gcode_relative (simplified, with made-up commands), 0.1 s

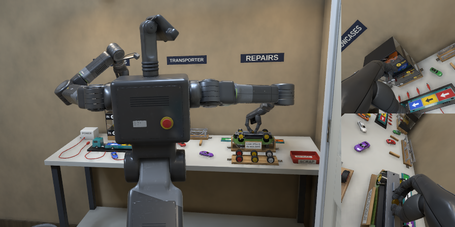R 449 -485 103, 1 0 -100, 52 85 0, 9, tips 16 35 123, 24 58 125, 6 59 125, -10 42 56, -22 42 51. L 475 194 365, 0 0 -100, -100 0 0, 96, tips 15 12 123, 21 -106 124, 4 -106 125, -13 -107 122, -28 -104 102. Base. Camera -1241 -144 669, 96 6 -26, 5 -100 -5

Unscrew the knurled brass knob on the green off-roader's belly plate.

T1 G91 G1 X0.5 Y0.2 Z0.1 A-0.1 B0.0 C10.7 S0.0
T2 G91 G1 X0.4 Y0.0 Z-0.2
